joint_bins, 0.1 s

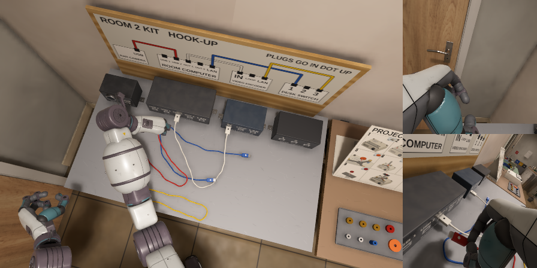R joints 46 -12 12 74 -58 -115 98, 718 -290 99, 4 -4 -100, -51 -86 2, 0, tips 24 48 134, 28 66 136, 9 56 79. L joints 32 29 -39 134 -9 -99 115, 607 105 273, 61 -38 -69, -53 -85 0, 14, tips 24 -34 134, 26 -82 136, 9 -55 93. Torso joints 556. Base. Camera 346 -307 1160, 25 -13 -96, -44 -90 0

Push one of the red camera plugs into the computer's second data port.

126 128 128 133 127 128 124 0 128 128 128 128 128 128 128 128 128 128 128 128 128 128 128 128 29 128 128 128 128 128 128 128 128 128 128 133 132 128
